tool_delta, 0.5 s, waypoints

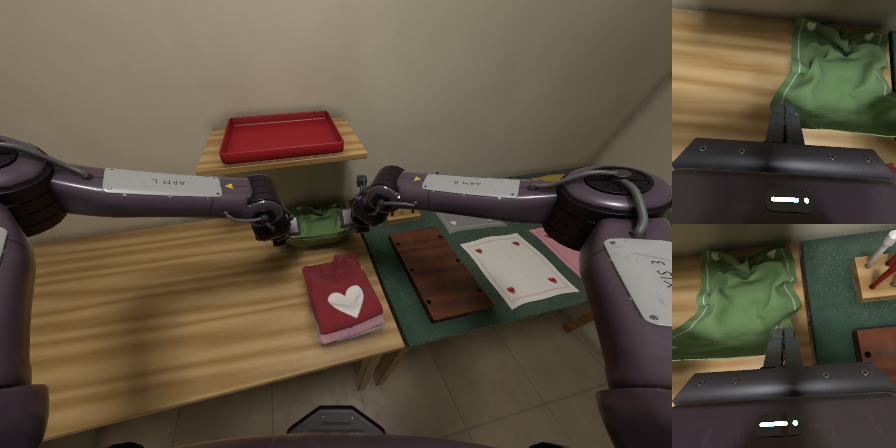R 56 502 507, -12 79 60, 98 0 19, 2. L -163 503 460, -13 80 59, 98 0 21, 1. Base. Head 0 45. Camera 643, 0 71 70, 100 0 0

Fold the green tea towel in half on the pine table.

R516501463500512500498 L519485464499512500499 B500500500
